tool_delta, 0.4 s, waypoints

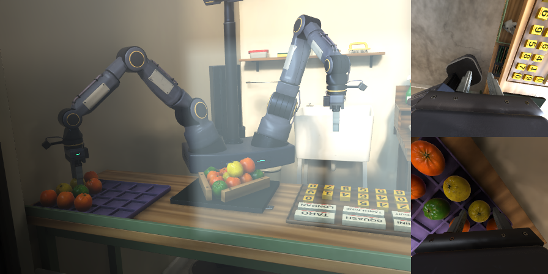R -475 396 1282, 0 100 0, -52 0 85, 62. L 463 261 1348, 0 100 0, -30 0 -95, 36. Base. Camera 443, -1 20 98, 100 5 0

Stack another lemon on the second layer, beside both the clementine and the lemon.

R500500507500501500492 L500500500
